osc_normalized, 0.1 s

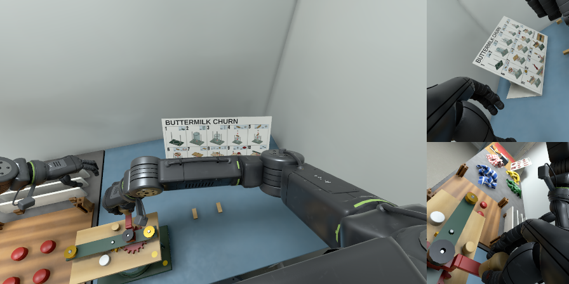R 375 168 264, 4 3 -100, 25 97 4, 14, tips 14 24 104, 21 49 105, 6 52 105, -9 36 47, -18 35 43. L 509 285 253, 9 -15 -98, -49 86 -17, 40, tips 13 -13 104, 20 -65 105, 6 -66 105, -8 -33 55, -18 -33 50. Base. Camera 127 -16 810, 60 -16 -79, -25 -97 0

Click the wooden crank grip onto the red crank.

[0.000, 0.000, 0.000, 0.001, 0.006, 0.001, 1.00, -0.012, -0.075, 0.031, 0.013, 0.044, 0.019, 0.006, 0.038, 0.019, 0.000, 0.000, 0.000, 0.000, 0.000, 0.000, 0.000, 0.000, 0.000, 0.000, 0.000, 0.000, 0.00, 0.000, 0.000, 0.000, 0.000, 0.000, 0.000, 0.000, 0.000, 0.000, 0.000, 0.000, 0.000, 0.000, 0.000, 0.000, 0.000, 0.000, 0.000]
